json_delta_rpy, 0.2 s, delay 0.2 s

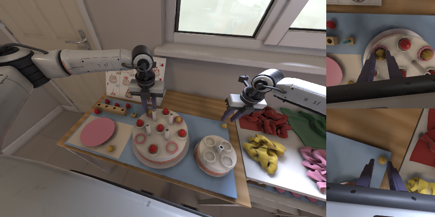R 555 -218 92, 13 2 -99, 15 -99 0, 36. L 467 171 145, 6 1 -100, 16 -99 0, 28. Base. Camera 146 20 551, 64 17 -75, 26 -97 0

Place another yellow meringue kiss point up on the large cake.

{"right": {"position": {"x": 0.6, "y": 0.0, "z": -5.2}}, "left": {"grip": 0.19}}
